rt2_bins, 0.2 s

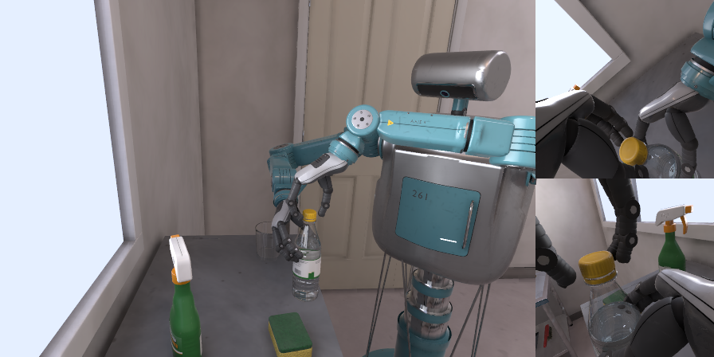R 516 -167 121, 3 79 -61, 100 -3 0, 54, tips 15 11 124, 21 79 125, 5 80 125. L 513 -163 216, 0 1 -100, -80 60 1, 38, tips 15 -20 124, 21 -73 126, 4 -73 125. Camera 1099 224 511, -72 -63 -30, -66 75 2

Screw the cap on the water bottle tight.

0 128 128 128 128 128 128 151 128 128 128 128 128 128 128 128 128 129 127 128 128 128 196 202 128 121 128 128 135 128 128 135 128
